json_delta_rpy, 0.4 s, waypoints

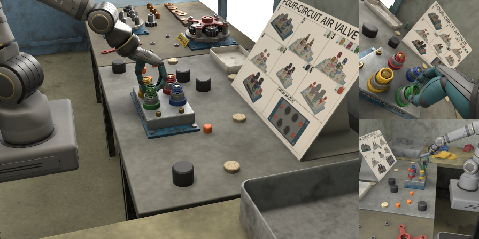R 389 -36 99, -1 0 -100, 98 -21 -1, 22, tips 12 19 105, 20 53 105, 5 54 106. Base. Camera 201 -1030 562, 22 84 -49, 96 -27 -2

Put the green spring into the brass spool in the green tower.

{"arm": {"position": {"x": -0.6, "y": 0.6, "z": -8.1}, "rotation": {"roll": 0.1, "pitch": 0.0, "yaw": -2.6}, "grip": 0.09, "thumb": {"thumb_x": 0.1, "thumb_y": 12.9, "thumb_z": -2.9}, "index": {"index_x": -0.7, "index_y": -4.6, "index_z": -1.4}, "middle": {"middle_x": -0.1, "middle_y": -7.9, "middle_z": -2.9}}, "base": {"forward": 0.1, "left": 0.1, "turn_left": 0.0}}
